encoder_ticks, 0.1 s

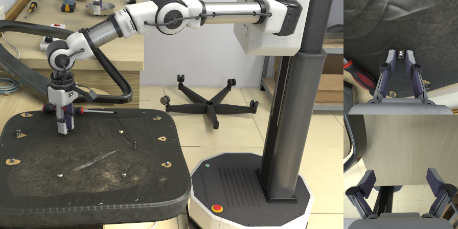R joints 127 0 67 0 -60 0, 680 -248 239, 0 0 -100, 0 -100 0, 96. L joints 100 17 33 -3 -66 135, 720 441 98, 0 0 -100, 49 87 0, 20. Torso joints 599. Camera 516 1561 767, -8 -87 -49, -100 6 5
3491,2048,2810,2047,1369,2049,96,3180,2243,2425,2016,1298,3581,20,599

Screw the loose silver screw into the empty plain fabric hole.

3492,2048,2810,2047,1369,2049,96,3188,2243,2443,2011,1314,3897,20,599
